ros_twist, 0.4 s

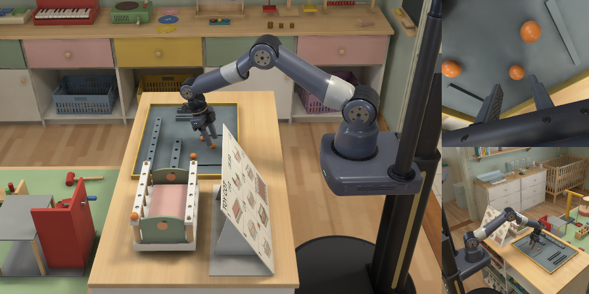R 567 -178 52, -32 14 -94, -41 -91 1, 42. Base. Camera 532 1481 1196, 0 -81 -58, -100 1 -2

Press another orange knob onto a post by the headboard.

twist: {linear: {x: -0.013, y: -0.008, z: -0.061}, angular: {x: 0.00, y: 0.00, z: 0.00}}
gripper: {position: 0.042}
cmd_vel: {linear: {x: 0.000, y: 0.000}, angular: {z: 0.000}}
